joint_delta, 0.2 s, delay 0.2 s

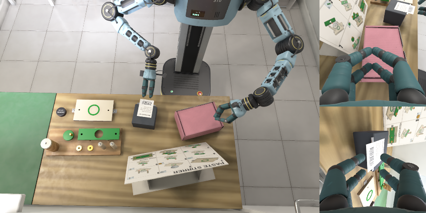R joints 4 68 -39 133 -7 -58 78, 483 -266 103, 85 -5 -53, 53 -3 85, 28, tips 19 -22 131, 19 22 131, -19 22 131, -19 -22 131. L joints 62 42 -67 80 107 -50 39, 601 94 156, 27 -74 -61, -94 -35 0, 0, tips 19 5 130, 19 -8 130, -19 -8 130, -19 5 130. Torso joints 688. Base. Camera 970 -165 1136, -38 -3 -93, -8 100 0

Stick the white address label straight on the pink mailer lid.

R540444471421494531475485t500507500i500491500m500491500r500509500 Lt500498499i500503498m500503498r500497499
